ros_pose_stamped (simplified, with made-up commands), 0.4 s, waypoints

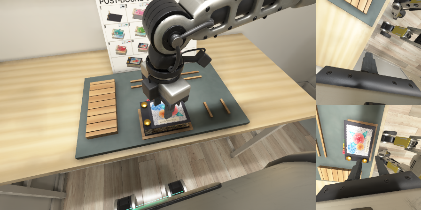R 313 -88 936, 0 0 -100, -95 -32 0, 40. L 280 270 1000, 0 0 -100, -98 -21 0, 0. Base. Head -15 54. Camera 110 -19 1246, 56 -15 -81, -26 -96 0
right_pose: {position: {x: 0.3135, y: -0.0880, z: 0.9362}, orientation: {x: -0.813, y: 0.582, z: -0.002, w: 0.002}}
right_gripper: {position: 0.0398}
left_pose: {position: {x: 0.2802, y: 0.2700, z: 1.0002}, orientation: {x: 0.777, y: -0.629, z: 0.001, w: 0.000}}
left_gripper: {position: 0.0000}
base: {forward: 0.0000, left: 0.0000, turn_left: 0.000}
head: {pan: -0.268, tilt: 0.947}

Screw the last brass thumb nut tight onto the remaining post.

right_pose: {position: {x: 0.3017, y: -0.1415, z: 0.9598}, orientation: {x: -0.813, y: 0.583, z: -0.001, w: -0.001}}
left_pose: {position: {x: 0.2799, y: 0.2698, z: 1.0002}, orientation: {x: 0.777, y: -0.629, z: 0.001, w: 0.000}}
head: {pan: -0.265, tilt: 0.947}
